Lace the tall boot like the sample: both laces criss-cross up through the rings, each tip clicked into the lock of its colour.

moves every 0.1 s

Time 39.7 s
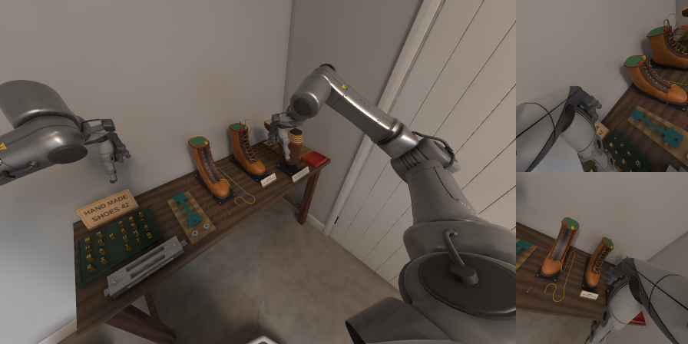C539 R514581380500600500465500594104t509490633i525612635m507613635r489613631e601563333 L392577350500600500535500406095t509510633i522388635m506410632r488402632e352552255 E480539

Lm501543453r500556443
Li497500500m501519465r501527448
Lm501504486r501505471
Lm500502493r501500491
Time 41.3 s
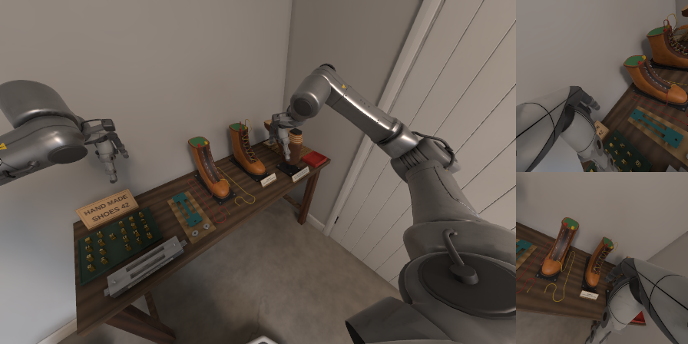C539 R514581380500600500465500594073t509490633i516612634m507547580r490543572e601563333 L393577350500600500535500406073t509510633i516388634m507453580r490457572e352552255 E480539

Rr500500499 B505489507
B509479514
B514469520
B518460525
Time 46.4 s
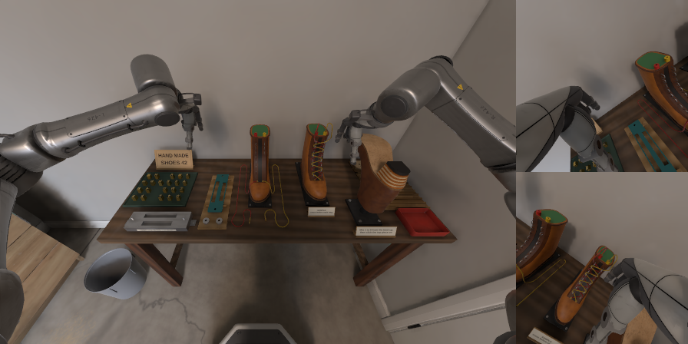C542 R567580365500600500500500600074t509490633i516612634m507547580r490543571e632562291 L442576379500600500500500400073t509510633i516388634m507453580r490457572e371551304 E500542

L500500499
hold
hold
R498499499
R495499498500500503500
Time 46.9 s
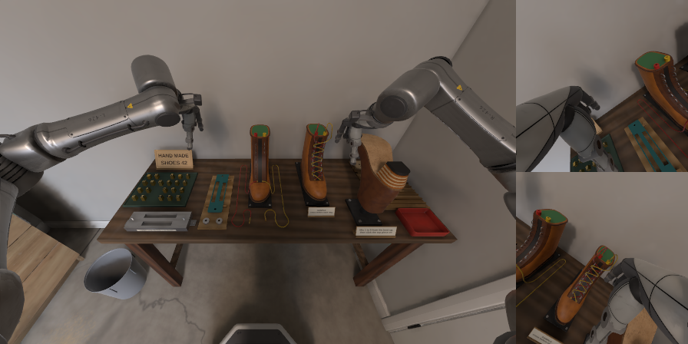C542 R567580365500600500500500600074t509490633i516612634m507547580r490543571e631562291 L442576379500600500500500400073t509510633i516388634m507453580r490457572e371551304 E500542

R489498497500501506500e498501502
R482497496500502510500e500499501
R475495494500502514500e500499501
R469493492499502518500e498501502
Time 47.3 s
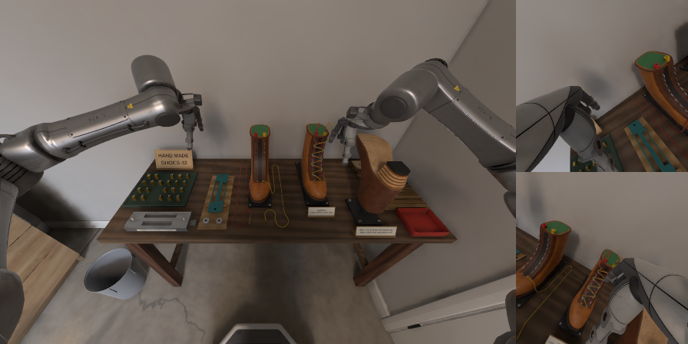C542 R559579363486599500502501600074t509490633i516612634m507547580r490543571e632561291 L442576379500600500500500400073t509510633i516388634m507453580r490457572e371551304 E500542

R464490489497503523500e500501500
R459488486494505527500e498501502
R455484483492506531500e499501501
R452478480489507534500e499500501
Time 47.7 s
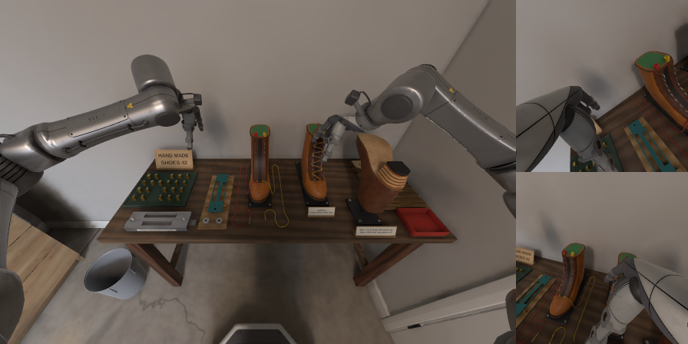C542 R543574359455589496506508599074t509490633i516612634m507547580r490543571e631561291 L442576379500600500500500400073t509510633i516388634m507453580r490457572e371551304 E500542

R452472477484508537500e498500502
R453466475479509541500e500501500
R456461475474510543500e501501499
R462455476468511544500e500501500
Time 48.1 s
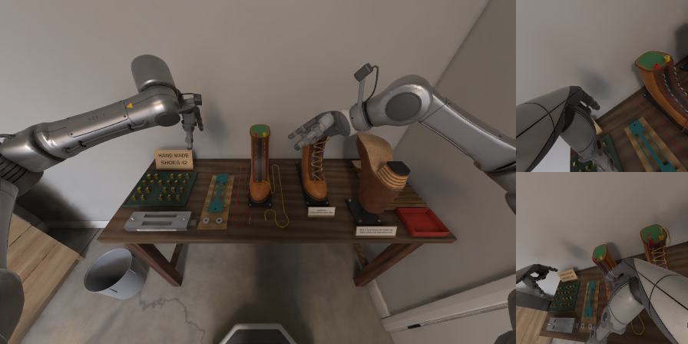C542 R518558348410542486506543590074t509490633i516612634m507547580r490543571e632560291 L442576379500600500500500400073t509510633i516388634m507453580r490457572e371551304 E500542

R469451479462511544500e499501501
R476448484457510545500e499502501
R484447490452510545500e499503501
R493450498447509545500e498502501
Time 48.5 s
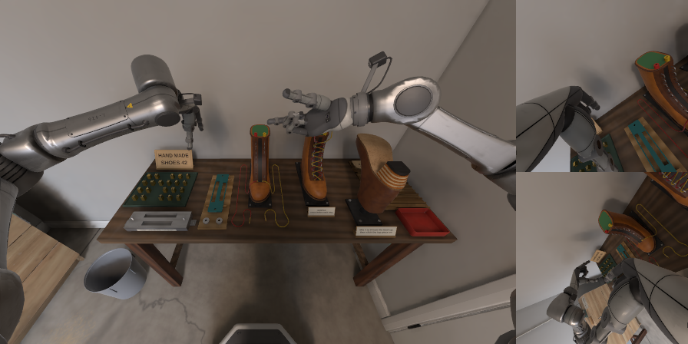C542 R507533342404472498475583550074t509490633i516612634m507547580r490543571e632558291 L442576379500600500500500400073t509510633i516388634m507453580r490457572e371551304 E500542

R500454506443508544500e499502501
R506462513440507543500e499503501
R510471519438506543500
R513482525437505542500
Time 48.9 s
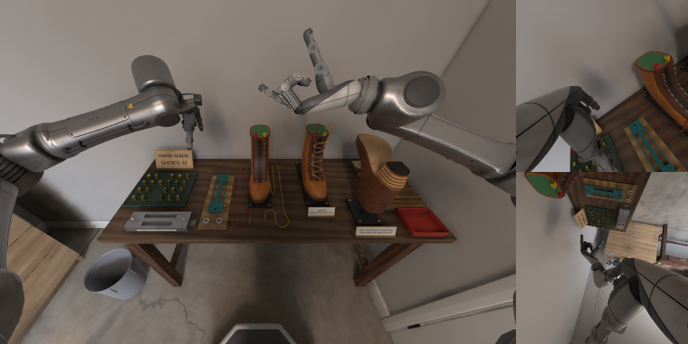C542 R510517348432441543431572491074t509490633i516612634m507547580r490543571e632557291 L442576379500600500500500400073t509510633i516388634m507453580r490457572e371551304 E500542

R515493528437505541500
R517504529438505541500
R517512527440506540500e498503502
R516518525442507540500e497500503
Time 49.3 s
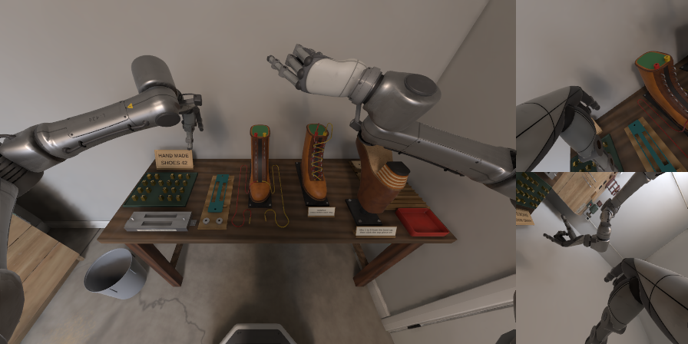C542 R519518364468484593408483465074t509490633i516612634m507547580r490543571e632556291 L442576379500600500500500400073t509510633i516388634m507453580r490457572e371551304 E500542

R514521521444509539500e498498503
R513524516448510538500e498499503
R512527512451511535500e499498502
R511528508455512532500e498497503
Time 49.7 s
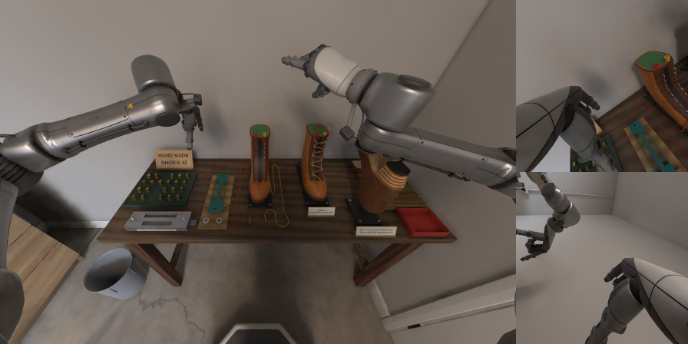C542 R524531372473542586434427515074t509490633i516612634m507547580r490543571e632555292 L442576379500600500500500400073t509510633i516388634m507453580r490457572e371551304 E500542

R509529504459514529500e496497505
R508529501463515525500e496497505
R508527498468514521500e497496504
R507526495472514518500e497497504
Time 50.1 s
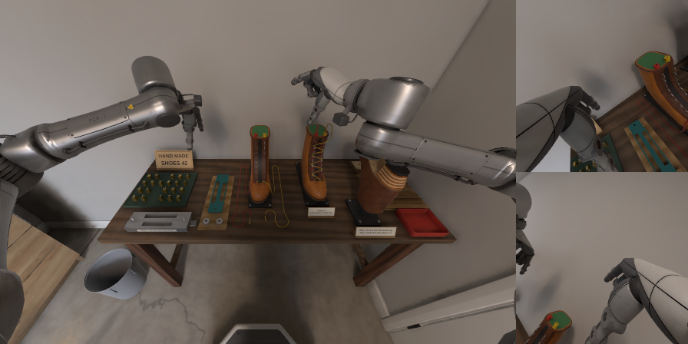C542 R528545372464572560471431566074t509490633i516612634m507547580r490543571e631554292 L442576379500600500500500400073t509510633i516388634m507453580r490457572e371551304 E500542

R506523494476513514500e498497503
R506519494480511511500e497496504
R505516495484510508500e498497503
R503511495489508506500
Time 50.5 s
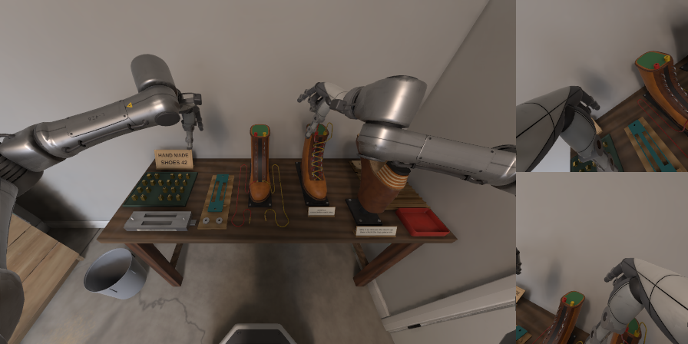C542 R530554369459581542496452587074t509490633i516612634m507547580r490543571e631552293 L442575379500600500500500400073t509510633i516388634m507453580r490457572e371551304 E500542

R502507496493505503500
R501503497496502501500
hold
hold
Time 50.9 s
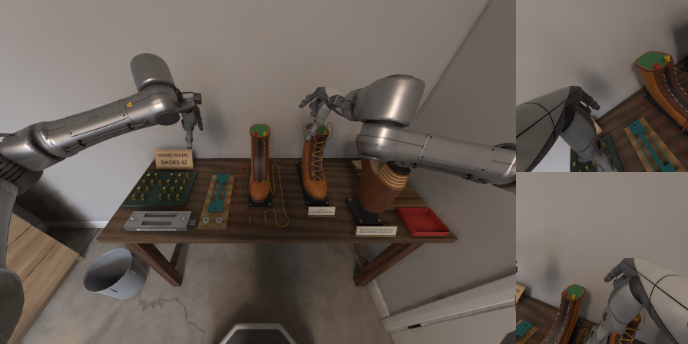C542 R530556368458582538501458591074t509490633i516612634m507547580r490543571e631552293 L442575379500600500500500400073t509510633i516388634m507453580r490457572e371551304 E500542

hold
hold
hold
R500498498
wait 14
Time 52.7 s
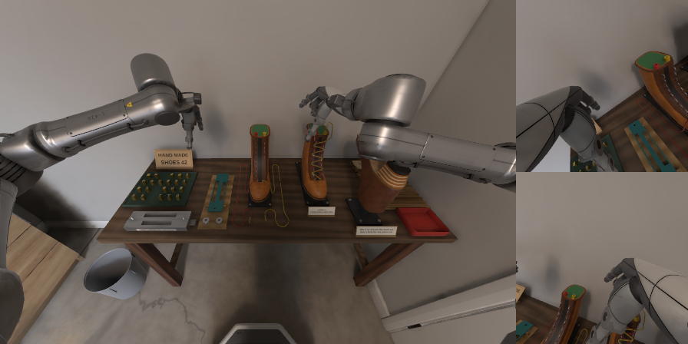C542 R530556368458582538501458591074t509490633i516612634m507547580r490543571e631551293 L442575379500600500500500400073t509510633i516388634m507453580r490457572e371551304 E500542

R499501499500499501500t500503501i500494502 L504505494500504500500t501497501i500505501
R497503498499495501500t501507501i500490502 L509512489499509499500t501493501i500509501
R497507498498485503500t501510501i500488501 L516522482499516499500t502490501i500511501
R497510499497476505500t502511500i500488500 L523530475499522498500t502489500i500511500
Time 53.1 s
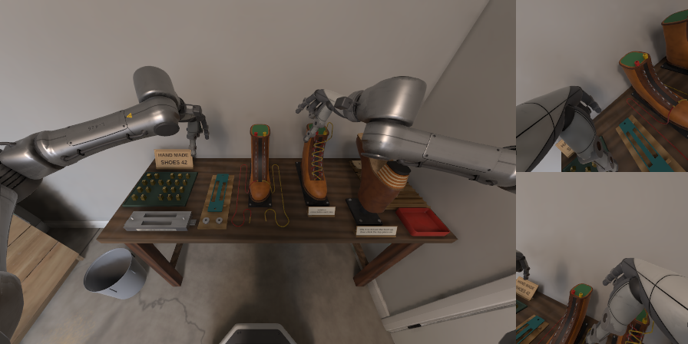C542 R529558367451582530488460591059t510498634i516600636m507547580r490543571e633552291 L448582373501600499483499402060t510502634i517398635m507453580r490457572e370554303 E500542

R498512498500474507500t501509500i500491498 L527535471498525498500t502491499i500510498
R497512498504476508500t502509498i500491495 L528537470498526498500t502491498i500511495
R495514497509481510500t502509495i500491492 L528538470498527498500t502491495i500510492
R493517496513487511500t502510492i500490490 L527537470498527498500t503490492i500510490e501520496
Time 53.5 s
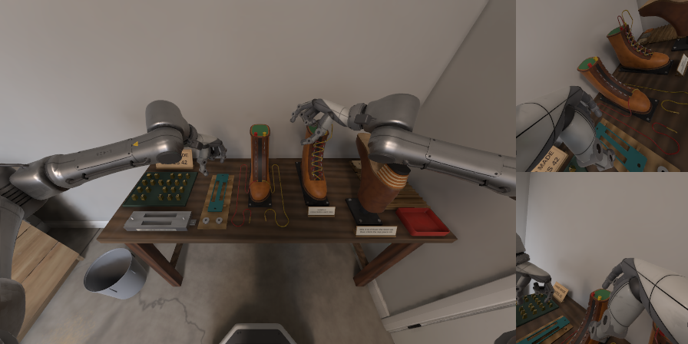C542 R526564366434573518466450580041t512511631i516587629m507547580r490543571e637555284 L460598361502600496446497416040t512489631i517413629m507453580r490457572e368563300 E500542

R491521494515494511500t503510490i501490493 L528537472497528497500t502490490i500510493e504518499
R490525493515500511500t502510492i501490496 L528537475497528497500t502490493i500510496e507518502
R488533493511507509500t502510496i501490499 L528538480498530497500t502490496i501510499
R487537494505512506500i501490500 L528537484498531497500i501510500
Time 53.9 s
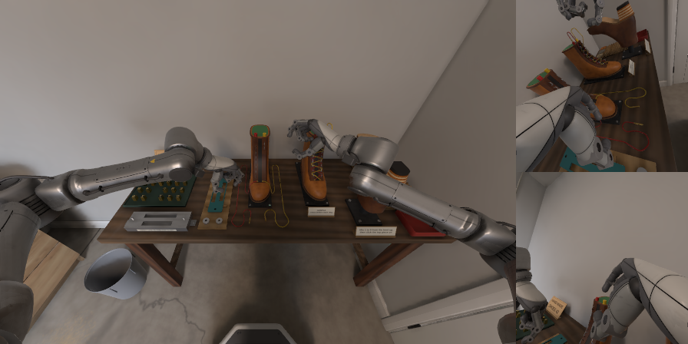C542 R522576365427560532476433570022t515523622i517575624m507547580r490543571e631587279 L471615351502600492416497446022t515477622i517425624m507453580r490457572e370571300 E500542

R486537494496516501500t501505500 L527536487497531498500i501510500
R484534494488519498500t501504500i501494500e463549500 L527535488498531498500t501496500i501505500
R483530494480520494500t501504500i501495500e466524518 L527534488498531497500t501496500i501504500
R484526494475520492500t501505500e468507532 L525532489498529497500t501493500
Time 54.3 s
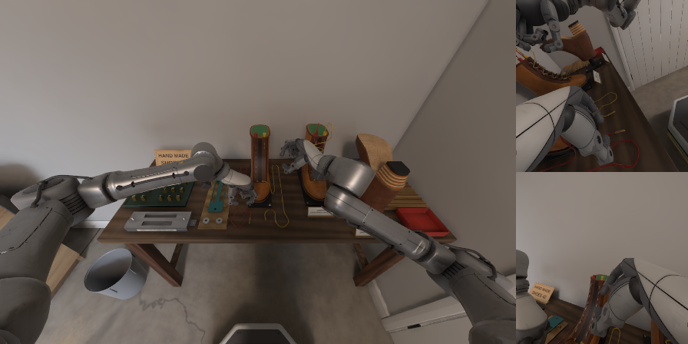C542 R517589364437568538492446584014t516527622i518568624m507547580r490543571e616610279 L482629347500599488401498484014t516473622i518432624m507453580r490457572e381578307 E500542

R488520495481514494500t501505500e477500526 L519524492499521498500t501495500i500502500
R493514496491506496500t501505500 L512515495499514499500t501495500
R497506497497502498500t501505500 L506506496500507500500t500499500
Rt500503499i500497498 L502501498500502500500t500497499i500505498m500500499r500500499
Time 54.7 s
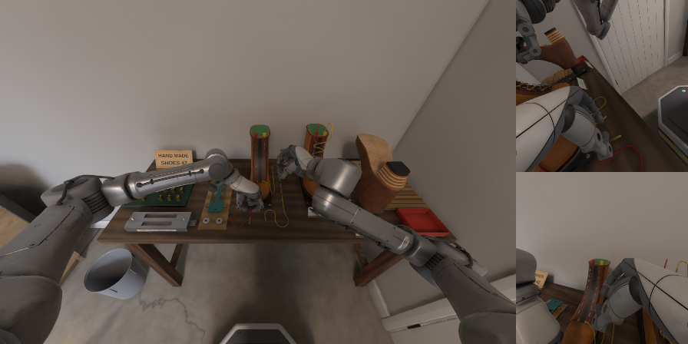C542 R514597362446577532502462593007t517534622i519566624m507547580r490543571e609611285 L488637344499599486400500507008t517467622i519433624m507453580r490457572e389582311 E500542

R499499499t500502500i499500500 Lt500499500i500501500m500500501
Lt500498500i500502499m500500501
Lt500495499i501504498m500500499r500499498
Lt500501500i500499500m500499500r499500500
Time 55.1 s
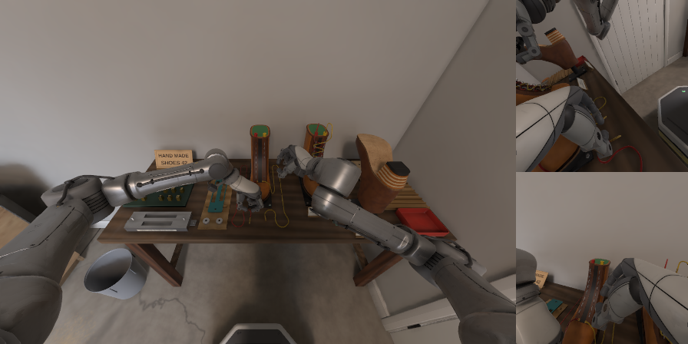C542 R514597362446578532501462593006t517535622i518566624m507547580r490543571e609611286 L488637345499599486400500507002t517464621i519437622m507453579r490456570e389582311 E500542

Lt500500501
L499498498t500501501m500500501
Lr500500501
hold
hold
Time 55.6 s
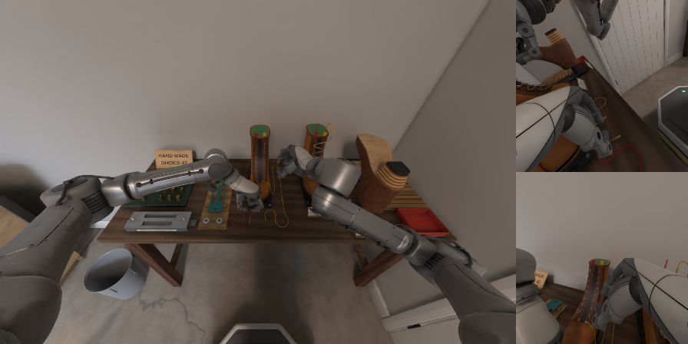C542 R514597362446578532501462593006t517535622i518566624m507547580r490543571e609611286 L488636344499599486400500507005t517465622i519434623m507453580r489457571e389582311 E500542

L500511500503500500500
L499522502505499500500
L499528502505499500500
L499527502504499500500
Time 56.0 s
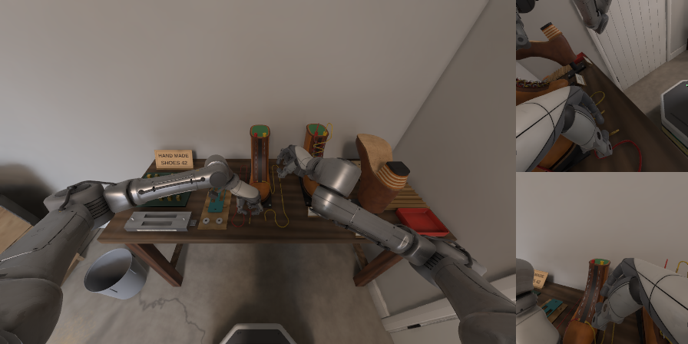C542 R514597362446578532501462593006t517535622i518566624m507547580r490543571e609611286 L487644345499600491400500506005t517465622i519434623m507453580r489457571e389586309 E500542

L500520501503499500500
L500511499
L500504499
hold
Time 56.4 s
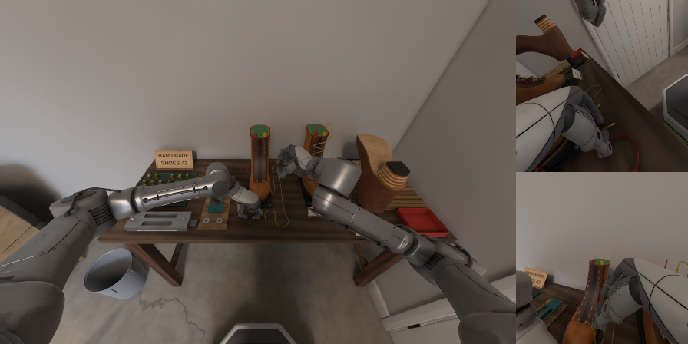C542 R514597362446578532501462593006t517535622i518566624m507547580r490543571e609611286 L487651346499600493400499505005t517465622i519434623m507453580r489457571e389589308 E500542

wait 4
L500500499
hold
hold
hold
Lt501496500i500503500
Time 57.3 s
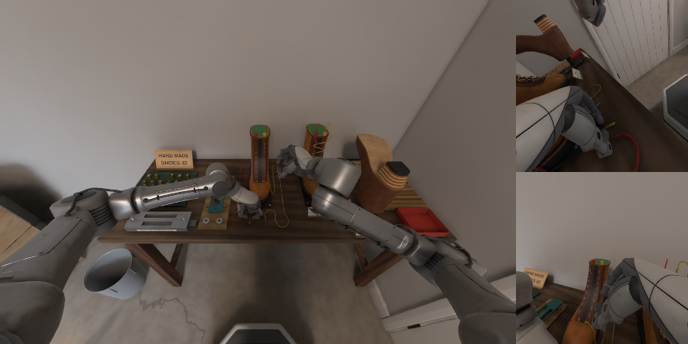C542 R514597362446578532501462593006t517535622i518566624m507547580r490543571e609611286 L488651346499600493400500505005t517465622i519434623m507453580r489457571e389590308 E500542

Lt501495500i500504500
Lt501495500i500504500
Lt501495500i501505500
Lt501495500i501505500
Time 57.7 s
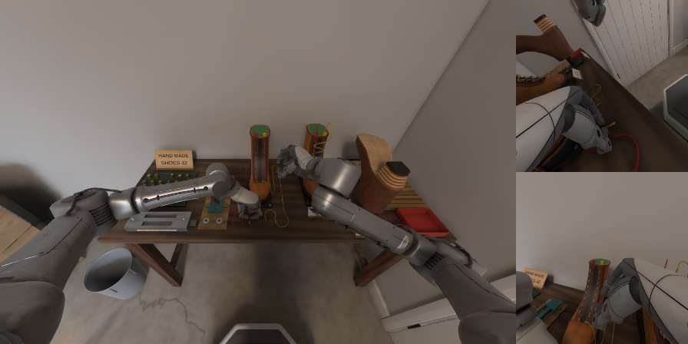C542 R514597362446578532501462593006t517535622i518566624m507547580r490543571e609611286 L488651346499600493400500505000t518459622i519438624m507453580r489457571e389590308 E500542

L499500499t501495500
Li500505500
L500500499t500498499i500502499
L500500499t501495498i501505498m500500498r500499497
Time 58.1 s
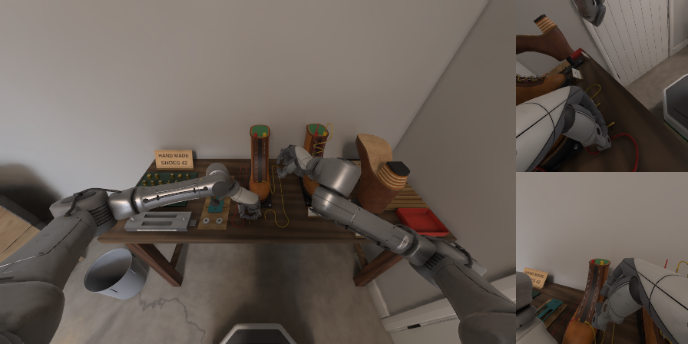C542 R514597362446578532501462593006t517535622i518566624m507547580r490543571e609611286 L487651346499600493400500505000t519456623i519442624m507453580r489457571e389590308 E500542

Lt500497498i500503498m500500496r500500497
Lt500495498i500504498r500500497
Li500505498m500500497r500500497
Li501505498m500500497r500500497
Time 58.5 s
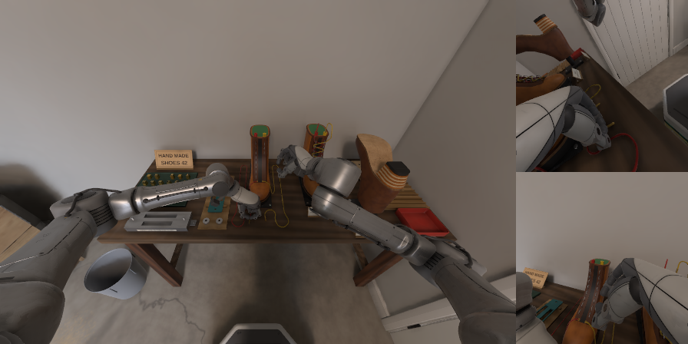C542 R514597362446578532501462593006t517535622i518566624m507547580r490543571e609611286 L487651346499600493400500505000t519455622i519442623m507453576r489456568e389590308 E500542

Lt500499499i500502499m500500501r500500501
Lt500501500i500499500m500500502r500500504
Lt499505500i499496500m500500505
Lt499508500i499493500m500500502r500500503
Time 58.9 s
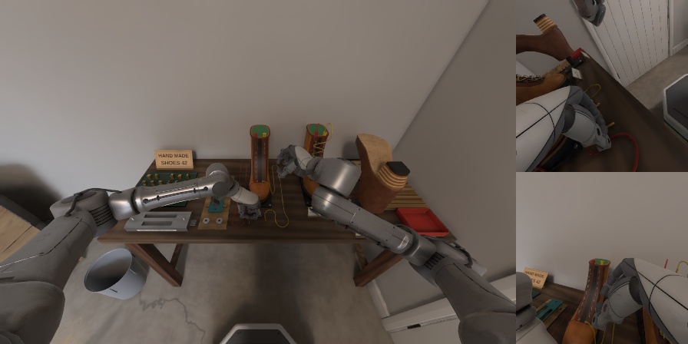C542 R514597362446578532501462593006t517535622i518566624m507547580r490543571e609611286 L487651346499600493400500505000t519456622i519442624m507453577r489457569e389590308 E500542

Lt499508500i499493500m500500502
Lm500500502
hold
hold
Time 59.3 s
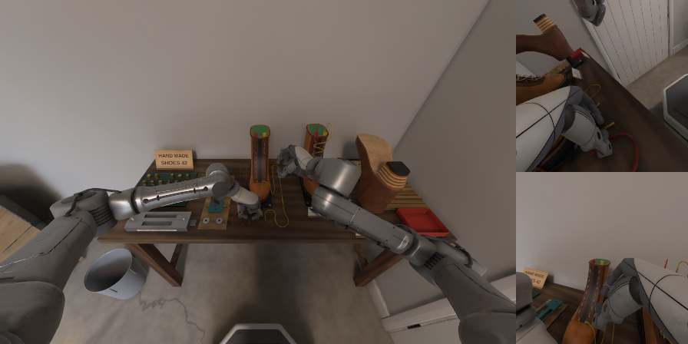C542 R514597362446578532501462593006t517535622i518566624m507547580r490543571e609611286 L487651346499600493400500505004t517464622i518434624m507453580r489457571e389590308 E500542

L500498499
L500494499
L500489499
L500483499
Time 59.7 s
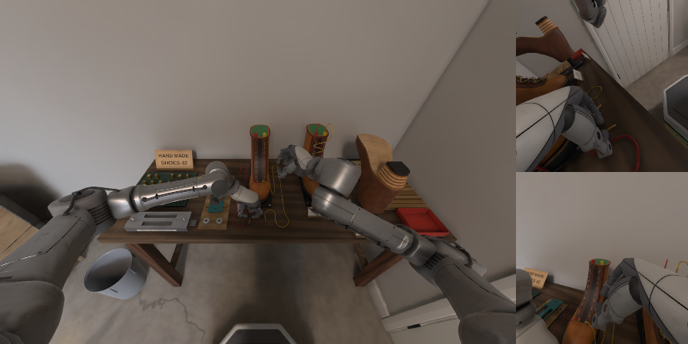C542 R514597362446578532501462593006t517535622i518566624m507547580r490543571e609611286 L488648346499600493400500505004t517464622i518434624m507453580r489457571e389589308 E500542

L500480499
L499479499
L500482499
L500486499
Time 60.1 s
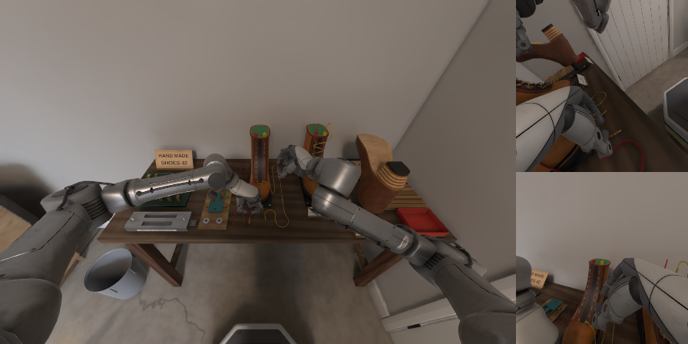C542 R514597362446578532501462593006t517535622i518566624m507547580r490543571e609611286 L488640346499600493400500505004t517464622i518434624m507453580r489457571e388585309 E500542

L500492499500500499500
L500496499
hold
hold
hold
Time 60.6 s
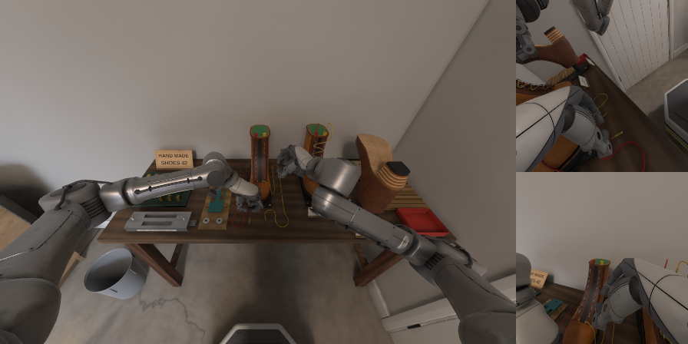C542 R514597362446578532501462593006t517535622i518566624m507547580r490543571e609611286 L488639346500600493400500505004t517464622i518434624m507453580r489457571e387584309 E500542

L500509500497503501500
L500519501495506501500
L500524501495506501500
L500522500496505501500
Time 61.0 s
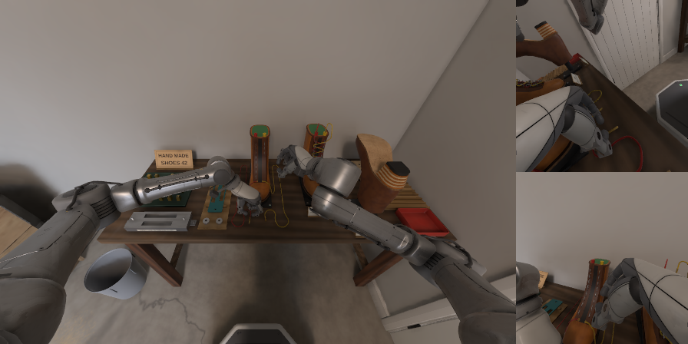C542 R514597362446578532501462593006t517535622i518566624m507547580r490543571e609611286 L487647346498599487401500513004t517464622i518434624m507453580r489457571e391586310 E500542

L500516500
L500509500
L500503499
hold
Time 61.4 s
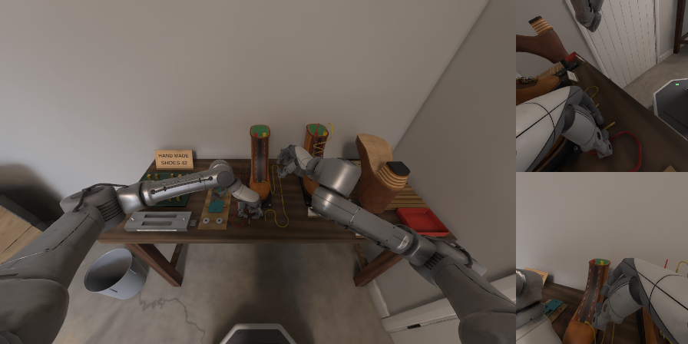C542 R514596362446578532501462593006t517535622i518566624m507547580r490543571e609611286 L487651346497599486401499514004t517464622i518434624m507453580r489457571e393589311 E500542

hold
L500500499
hold
L500501499
hold
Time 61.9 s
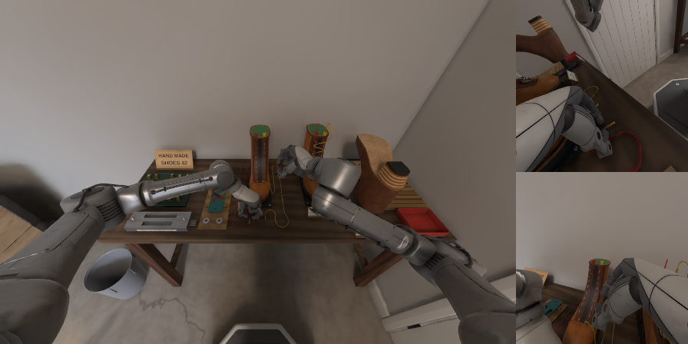C542 R514597362446578532501462593006t517535622i518566624m507547580r490543571e609611286 L487651346497599486401499514004t517464622i518434624m507453580r489457571e393589310 E500542

L500501498
hold
Lt500497500i500503500
Lt501496500i501505500
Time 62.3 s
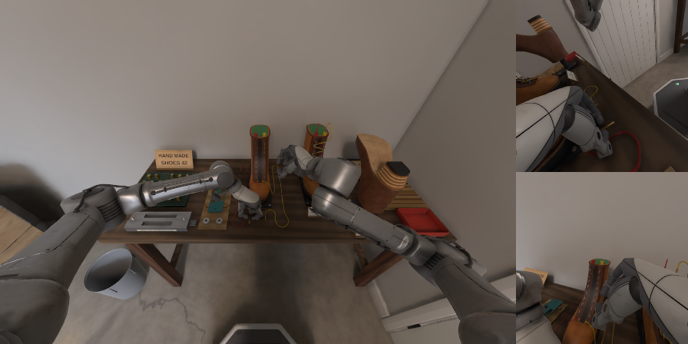C542 R514597362446578532501462593006t517535622i518566624m507547580r490543571e609611286 L488652346497599486401499514004t517464622i518434624m507453580r489457571e393589310 E500542

hold
Lt501496500i501505500
Lt500496500i500505500
Lt500496501i500505500
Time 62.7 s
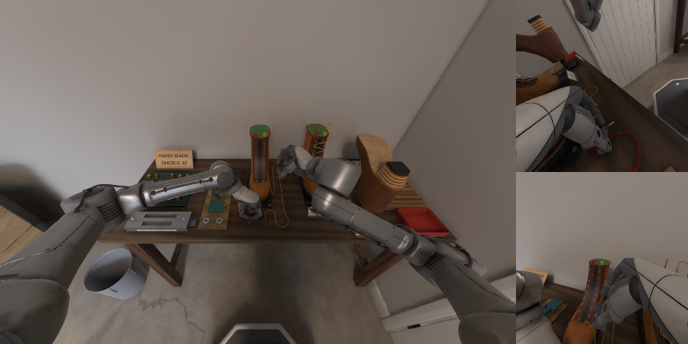C542 R514597362446578532501462593006t517535622i518566624m507547580r490543571e609611286 L488652346497599486401499514000t518459622i519440624m507453580r489457571e393589310 E500542

L499500499t500496501i500504500
L499501499t500499500i500501500
Lt500497498i501503498m500500499r500500499
L500501499t500496497i501505497m500500496r500500497
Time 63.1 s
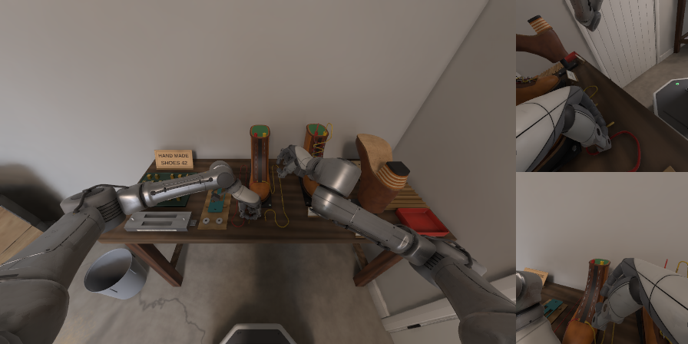C542 R514596362446578532501462593006t517535622i518566624m507547580r490543571e609611286 L487652346497599486401499514000t518457623i519443624m507453580r489457571e393589310 E500542

Lt500496498
Lt501495498m500500496r500500497
Lm500500497r500500497
L500498499m500500497r500500497
